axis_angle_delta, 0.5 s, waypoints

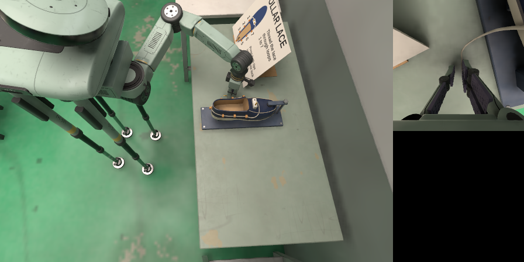R 654 165 23, 0 1 -100, -20 -98 0, 15. Base. Camera 560 -453 1024, -5 35 -93, 99 15 0

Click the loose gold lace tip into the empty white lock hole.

position: -0.3 -0.1 1.1; rotation: -0.02 0.06 1.00 4.0; gripper: 1.5
base: 0.0 0.0 0.0
